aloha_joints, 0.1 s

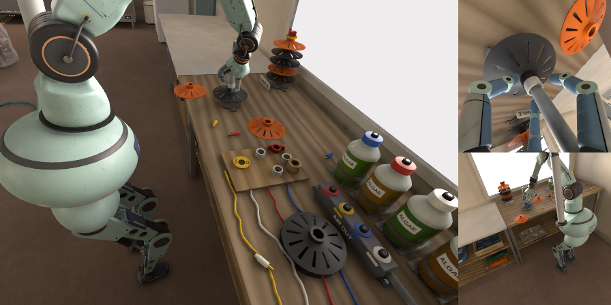R joints -2 34 104 51 37 -116, 514 134 904, 13 48 -87, 22 84 50, 56, tips 0 -36 147, 31 18 146, -31 18 147. Torso joints 283. Base. Camera 6 -614 1324, 44 60 -67, 85 -51 10
[-0.027, 0.593, 1.811, 0.895, 0.649, -2.023, 0.39, 0.000, -0.036, 0.147, 0.031, 0.018, 0.146, -0.031, 0.018, 0.147, 0.283, 0.000, 0.000, 0.000]

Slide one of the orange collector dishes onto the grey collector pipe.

[-0.022, 0.576, 1.813, 0.879, 0.661, -2.007, 0.39, 0.000, -0.036, 0.147, 0.032, 0.018, 0.146, -0.032, 0.018, 0.147, 0.283, 0.000, 0.000, 0.000]
